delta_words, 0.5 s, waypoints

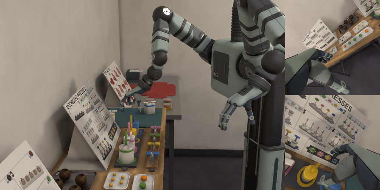R -61 484 1509, -8 97 -23, -94 0 33, 69, tips 12 -2 104, 20 80 105, 5 80 105, -8 34 55. L 271 351 954, 0 100 0, 97 0 25, 81, tips 13 10 103, 18 -89 104, 3 -89 105, -11 -90 102. Base. Camera 625, 0 26 96, 100 2 0

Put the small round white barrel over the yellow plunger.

R left 17 down 6 away 146 cw 18 open 1t500500500i500500500m500500500r500500500 L right 0 tipaway 0 B500500500
